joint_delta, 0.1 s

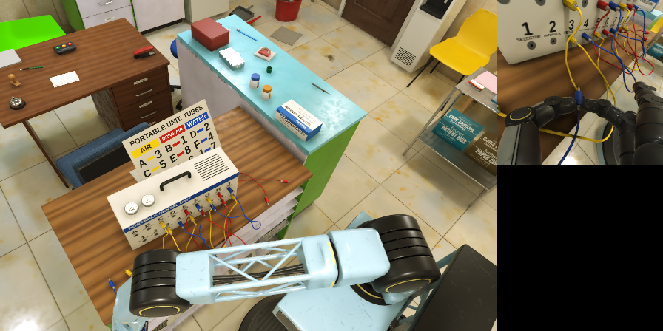R joints -52 91 1 75 119 -64 65, 574 317 21, 42 -72 -54, -79 -59 16, 7, tips 0 -18 158, 30 100 174, 0 12 160, -30 100 174. Torso joints 901. Base. Camera 147 449 1303, 36 -47 -80, -70 -71 9

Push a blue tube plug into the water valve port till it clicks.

R497467494545481516500493t500511494i500498501m500483490r500496502 T501 B500500500
